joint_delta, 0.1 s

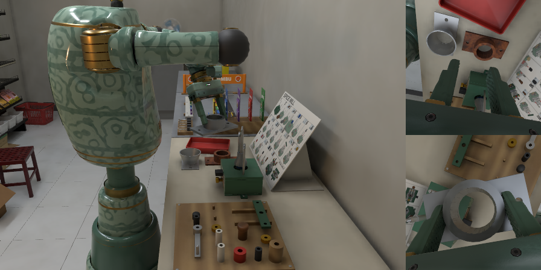R joints 95 7 -103 120 132 -138 41, 327 -68 1097, 28 -41 -87, -83 -56 0, 70. L joints 58 83 -64 125 121 -90 -24, 333 325 1081, 0 -27 -96, 100 2 0, 36. Torso joints 452. Base. Camera 242 -1132 1431, 4 94 -34, 100 -4 0

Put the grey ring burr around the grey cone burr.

R473494519534426481373490 L500501500501500501499500
